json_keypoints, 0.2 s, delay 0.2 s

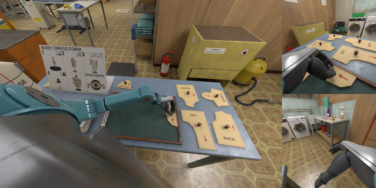R 294 -311 89, 64 -18 -75, -33 -94 -6, 96, tips 15 -12 123, 21 106 124, 4 106 125. L 479 89 32, -6 -58 -81, -100 7 2, 11, tips 15 -30 125, 21 -57 125, 4 -55 126. Base. Head 38 50. Camera 126 47 566, 50 39 -77, 61 -79 0
{"right": {"points": [217.2, -289.8, 178.5, 313.0, -256.8, 92.0, 274.5, -366.0, 85.3], "thumb": [15.0, -12.0, 123.1], "index": [21.2, 105.6, 124.3], "middle": [4.0, 106.3, 125.3]}, "left": {"points": [486.3, 158.6, 129.7, 463.9, 89.7, 32.8, 494.8, 87.5, 32.1], "thumb": [14.8, -30.2, 124.5], "index": [21.2, -57.4, 125.3], "middle": [3.6, -54.9, 125.8]}, "base": [0.0, 0.0, 0.000], "head": [0.657, 0.880]}

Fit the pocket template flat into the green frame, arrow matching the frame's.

{"left": {"points": [486.1, 158.8, 129.2, 461.8, 90.0, 32.3, 496.7, 87.5, 31.6], "thumb": [14.8, -27.7, 124.5], "index": [21.4, -60.3, 125.3], "middle": [3.5, -57.4, 125.7]}, "base": [0.0, -0.1, 0.000]}
